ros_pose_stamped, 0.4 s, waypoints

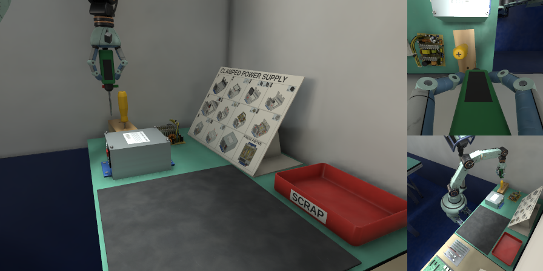R 323 426 240, -1 -2 -100, -87 49 0, 40, tips 0 -26 145, 26 17 145, -22 13 145. Base. Camera 247 -522 330, 39 87 -31, 91 -41 1
pose: {position: {x: 0.3233, y: 0.4262, z: 0.2398}, orientation: {x: 0.506, y: -0.862, z: 0.005, w: 0.011}}
gripper: {position: 0.0398}
thumb: {thumb_x: 0.0000, thumb_y: -0.0264, thumb_z: 0.1452}
index: {index_x: 0.0263, index_y: 0.0174, index_z: 0.1455}
middle: {middle_x: -0.0220, middle_y: 0.0134, middle_z: 0.1451}
base: {forward: 0.0000, left: 0.0000, turn_left: 0.000}

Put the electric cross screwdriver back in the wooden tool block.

pose: {position: {x: 0.3523, y: 0.4657, z: 0.2183}, orientation: {x: 0.532, y: -0.847, z: 0.002, w: 0.008}}
gripper: {position: 0.0250}
thumb: {thumb_x: 0.0000, thumb_y: 0.0027, thumb_z: 0.1299}
index: {index_x: -0.0091, index_y: -0.0051, index_z: 0.1226}
middle: {middle_x: 0.0113, middle_y: -0.0059, middle_z: 0.1221}
base: {forward: 0.0000, left: 0.0001, turn_left: 0.000}
